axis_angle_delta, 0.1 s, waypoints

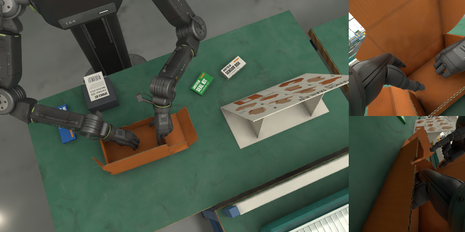R 510 -42 816, 26 -6 -96, 29 96 2, 36, tips 13 14 105, 18 61 105, 3 65 105, -10 66 102, -23 67 92. L 537 76 904, 3 -24 -97, -98 17 -7, 43, tips 29 -4 106, 10 -82 106, 5 -37 62, -8 -34 55, -18 -33 50. Base. Camera 801 37 1927, -28 12 -95, 38 93 0

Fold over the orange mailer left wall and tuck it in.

right position: 0.0 -0.4 -1.8; rotation: 0.00 0.91 -0.41 0.5; gripper: 2.2; thumb: 1.1 1.1 -0.1; index: 0.1 -0.4 0.0; middle: 0.0 0.0 0.0; ring: 0.0 0.0 0.0; little: 0.0 0.0 0.0
left position: 0.3 -0.2 -0.1; rotation: 0.23 0.75 0.62 0.3; gripper: 5.3; thumb: -1.3 1.0 -0.1; index: 0.2 -0.2 -0.1; middle: 0.0 0.0 0.0; ring: 0.0 0.0 0.0; little: 0.0 0.0 -0.1
base: 0.0 0.0 0.0
